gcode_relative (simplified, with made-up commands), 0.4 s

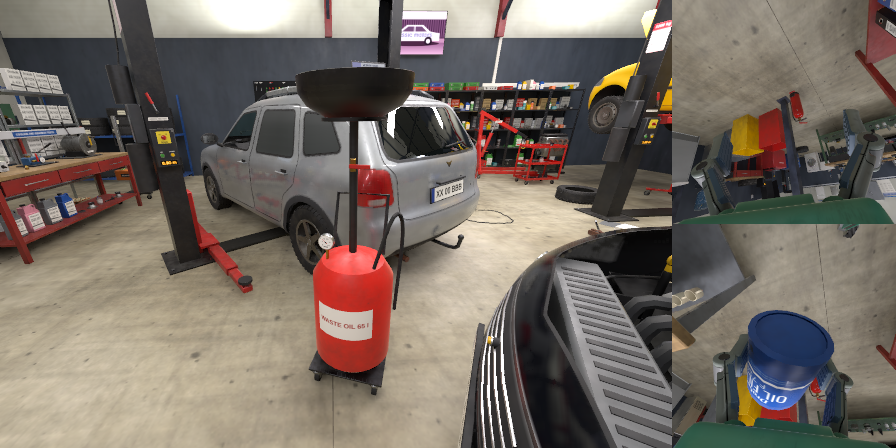R 530 -160 1028, 21 0 -98, 0 100 0, 73. L 552 220 1040, 55 10 -83, -17 99 0, 116. Base. Camera -2640 2187 1409, -83 -42 -36, -45 89 -1

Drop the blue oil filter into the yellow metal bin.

T1 G91 G1 X0.0 Y0.0 Z0.0 A0.0 B0.0 C0.0 S63.9
M100 (base) 126.5 2.4 1.6
